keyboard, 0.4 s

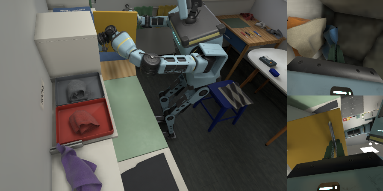R -39 622 1084, 24 18 -95, 97 0 25, 10. L -310 608 855, -86 38 -33, -37 -92 -9, 3. Base. Camera 1012, 7 75 66, 100 -10 0

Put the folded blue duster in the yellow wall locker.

R> x10 L> d17 f9 w6 i1 l3 x2
